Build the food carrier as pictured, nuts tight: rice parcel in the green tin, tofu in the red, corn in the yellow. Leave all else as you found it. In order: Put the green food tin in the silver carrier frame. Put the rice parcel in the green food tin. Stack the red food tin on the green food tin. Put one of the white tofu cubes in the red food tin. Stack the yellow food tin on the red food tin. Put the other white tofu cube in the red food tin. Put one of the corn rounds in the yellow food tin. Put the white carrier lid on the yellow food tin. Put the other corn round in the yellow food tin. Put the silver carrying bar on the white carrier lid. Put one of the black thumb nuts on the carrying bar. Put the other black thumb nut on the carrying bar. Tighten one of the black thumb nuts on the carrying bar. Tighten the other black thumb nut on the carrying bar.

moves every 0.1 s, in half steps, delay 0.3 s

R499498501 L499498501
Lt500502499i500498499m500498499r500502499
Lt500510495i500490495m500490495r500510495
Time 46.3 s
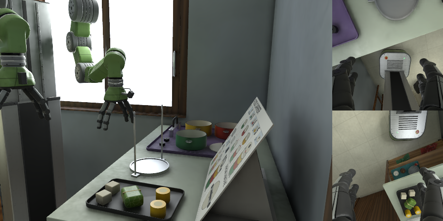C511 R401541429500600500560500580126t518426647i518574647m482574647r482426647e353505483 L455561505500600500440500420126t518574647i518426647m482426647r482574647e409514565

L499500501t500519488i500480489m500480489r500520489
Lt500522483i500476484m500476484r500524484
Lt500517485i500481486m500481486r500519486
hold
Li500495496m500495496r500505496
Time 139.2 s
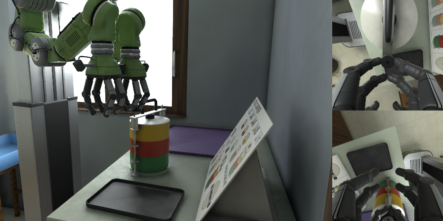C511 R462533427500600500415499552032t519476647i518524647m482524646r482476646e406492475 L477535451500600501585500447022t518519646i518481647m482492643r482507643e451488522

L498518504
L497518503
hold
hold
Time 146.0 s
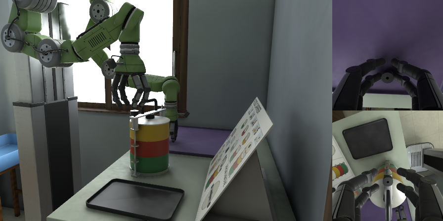C511 R477532450500600500415499552038t519473647i518527647m482527647r482473646e410493479 L511590547501600500474500403007t518513644i518490643m482481646r482520646e440509574

L532410473499482501500
L563410447501466501500
L588418424501452501500
L595418409500442500500
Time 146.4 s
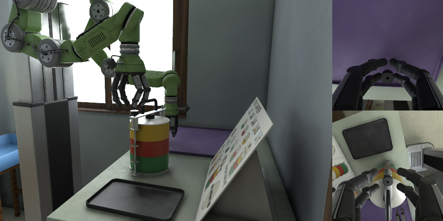C511 R477532450500600500415499552038t519473647i518527647m482527647r482473646e410493479 L511584547501600500474500403003t518511644i518492642m482481646r482520646e440507574

L581414405500438500500
L536402404500430500500
L489388406499422499500
L449386410499420499500
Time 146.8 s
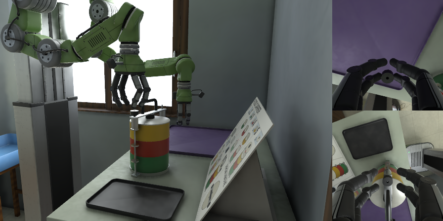C511 R477532450500600500415500552038t519473647i518527647m482527647r482473646e410493479 L527564532500600500506500400003t518511644i518492642m482481646r482520646e457501565

L428392414499426499500
L418416423500438500500
L416444433500454500500
L416472445500468503500
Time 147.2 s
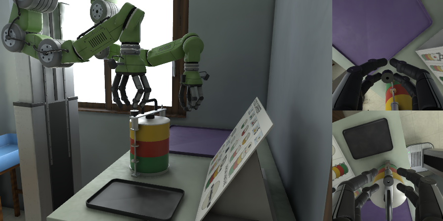C511 R477532450499600500415499552038t519473647i518527647m482527647r482473646e409493480 L529543512501600500556500417003t518511644i518492642m482481646r482520646e465492555

L417492455500478503500
L439512472500486503500
L464524487
L486520497499498501500
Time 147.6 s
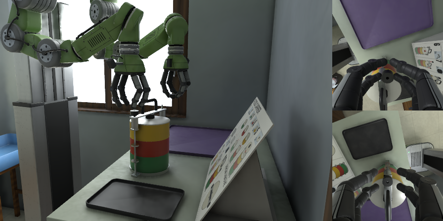C511 R476532450500600500415499552038t519473647i518527647m482527647r482473646e410493479 L512530498501600501582499442003t518511644i518492642m482481646r482520646e459489550

hold
hold
hold
hold
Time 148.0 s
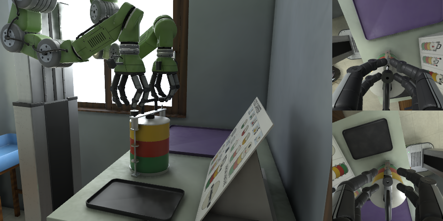C511 R476532450500600500415499552038t519473647i518527647m482527647r482473646e410493479 L503533493500600501585500448003t518511644i518492642m482481646r482520646e455492549

hold
hold
Rt500503500i500497500m500497500r500502500
R499504501t500503499i500495499m500496499r500504499 L500500506
R500508503t500507498i500490497m500491498r500509498 L501502507
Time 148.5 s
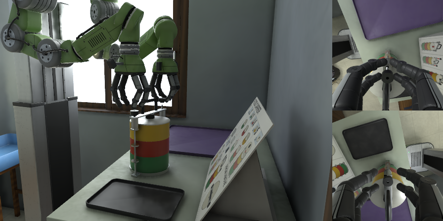C511 R476532450500600500415499552038t519473647i518527647m482527647r482473646e410493479 L503533493500600500585500448003t518511644i518492642m482481646r482520646e455492550

R500510503t500501500i500499500m500499500r500500501 L501506507
R500508503t500503500i500496500m500496500r500503500 L498510504
R499510501t500498501i500504501m500503501r500497501 L499510501e497498503
R499510501 L499510501e497496503
R499508501e501502499 L499510501e500504500
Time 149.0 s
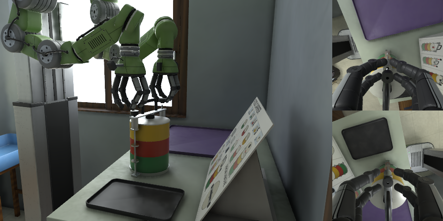C511 R477533450500600500415499552026t519478646i518520645m482521645r482479645e410494479 L504534494500600500585500448003t518511644i518492642m482481646r482520646e455493550

R497510503 L497512503
R500510503 L499510501
R500510503t500502500i500498500m500498500r500502500 L500510503
R500508503t500508500i500492500m500492500r500508500
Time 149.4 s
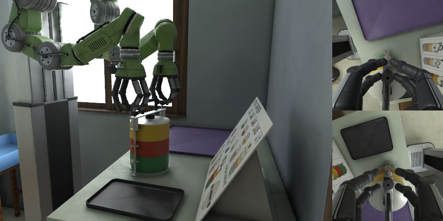C511 R477535450499600500415499552030t519477646i518523646m482523646r482477646e409496479 L504536494500600500585500448003t518511644i518492642m482481646r482520646e454493550

R497508503t500511500i500489500m500489500r500511500
Rt500501499i500499499m500498499r500502499
R499502501t500500498i500497498m500494497r500504497
Rt500502497i500494496m500490495r500510495
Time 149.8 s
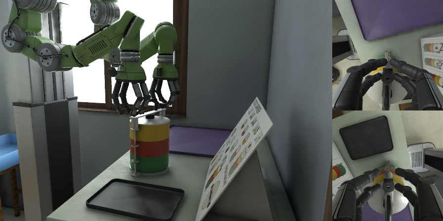C511 R477538450500600500415499552026t519479647i518522646m482522646r482478646e409497480 L504538494500600500585500448003t518511644i518492642m482481646r482520646e454494551

Ri500492497m500489496
hold
Ri500498500
hold
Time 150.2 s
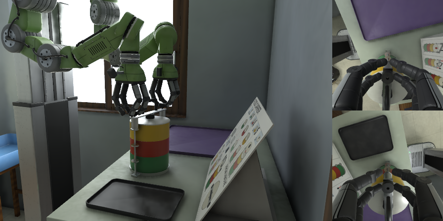C511 R477538450500600501415499552015t519484645i518515644m482520646r482481645e409497480 L504538494500600500585500448003t518511644i518492642m482481646r482520646e454494551

hold
R496500507499540499500e494500503 L500498494500540500500
R491500511499580499500e491504505 L505498487500580500500
R490500515500600500500e490500507 L505496485500600500500e504486493
R492500515500602500500 L503496486499602499500e507484490
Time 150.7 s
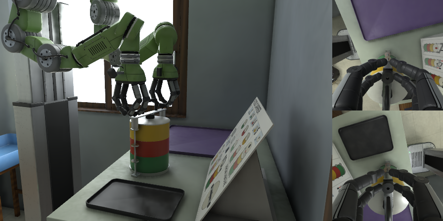C511 R477538450500600501415499552007t519487643i518510643m482520646r482481645e409497480 L504538494500600500585500448003t518511644i518492642m482481646r482520646e454494551

R495500518500602500500 L502496485497602500500
R497500517500596500500 L499496484499596501500m500511496
R499500514500566500500t500498501i500503501m500493498r500506498 L498498489500566500500t500503500i500497501m500508497r500492497
R501498507500524500500t500494502i500509502m500499500r500501500 L499496496500524500500t500508502i500490503m500502499r500499499
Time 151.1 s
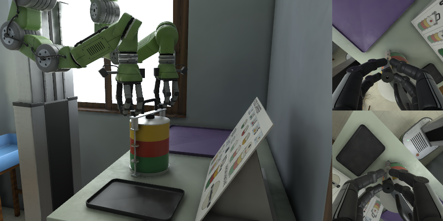C511 R475538452500600500453500588007t519487643i518510643m482520646r482481645e407498481 L505538492500600501547501412003t518511644i518492642m482481646r482520646e456491549

R502498496500462500500t500491503i500512503m500503501r500497501 L496496507497460500500t500511502i500486504m500498500r500503500
R502500487500410500500m500504501r500497501 L495498515497408500500t500509502m500498500r500504500
R505500485500382500500i500506502r500497501 L494500520500382500500r500504501
R506498486500378500500m500502501 L489498518501376501500m500499500r500502501
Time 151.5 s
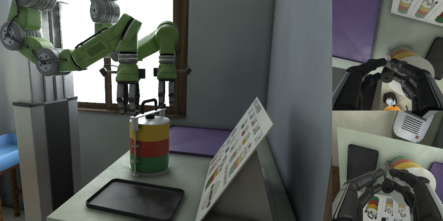C511 R475538455500600500506500600012t519485644i518513644m482519645r482480645e407501481 L505539489500600501493501400009t518514644i518489643m482479646r482519646e456488547

R510498488500376500500t500499500m500501500r500499500 L485498516501376501500
R513498491500376500500 L484500512500376500500
R516498493499376499500m500499500 L481500509500378500500
R516498499499378499500t500503500i500497500m500497500r500503500e514494495 L480500505501378501500t500498500i500502500m500502500r500497499
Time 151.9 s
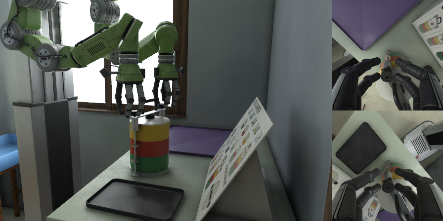C511 R476538452500600500438500578029t519478646i518523647m482523646r482477647e407496481 L504538492500600500562500422029t518523646i518478646m482477646r482523647e455493550

R517498503500378500500t500508500i500491500m500492500r500508500e517504495 L480498502501376501500t500492500i500507500m500508500r500491499e494510500
R515498505500384500500t500504500i500497500m500497500r500503500e517502495 L482498498501382501500t500496500i500502500m500503500r500497500e494496500
R511496506501422499500t500503499i500494498m500494498r500506498 L487498498500422500500t500499499i500504498m500504498r500494498e496494498
R501500504501470499500t500504498i500491496m500489496r500510496 L494500500500472500500t500498498i500507497m500508496r500490496e500500497
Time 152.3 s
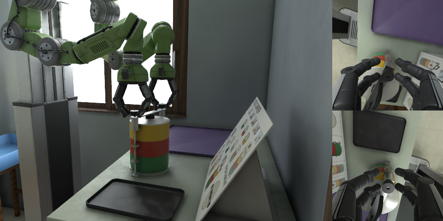C511 R479539450500600500400500502029t519478646i518522647m482523647r482477646e410492480 L501538494500600500600500497029t518523646i518478646m482477646r482523647e453498551

R492498500499538499500t500506497i500489495m500486495r500512495 L503500503500538500500t500495498i500509497m500511496r500487495
R485498498499592499500i500492497r500511496 L510498507500592500500i500507498m500510497
R480498499500618500500t500502499i500497499 L514498506500620500500t500498499
R479498503500624500500 L515498502500624500500
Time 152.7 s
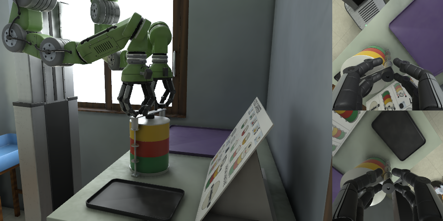C511 R482539451500600501414500448014t519484646i518514645m482520647r482481646e412492479 L499538493500600500586500551018t518518645i518484645m482481646r482520646e452498551

R480498508500624500500 L517498498500624500500
R481498512500624500500e488504505 L516498493499624499500e507488496
R485498514501624501500 L513498491499624499500
R489498518501624501500 L510498488499624499500
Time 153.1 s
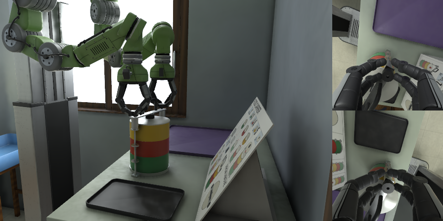C511 R479539450500600500402500519003t519488644i518507642m482520646r482481646e410497479 L501538494500600501598500481007t518514644i518490643m482481645r482520646e453494551

R494498520500624500500 L508498485500624500500
R496498520500616500500m500488496 L505498485500616500500
R499498514500580500500t500497501i500504501m500492497r500508497 L502498490499580501500t500502501i500497501m500507498r500493498
R500498506500530500500t500493502i500510503m500498499r500501499 L500498497497530500500t500506502i500491503m500502499r500500499
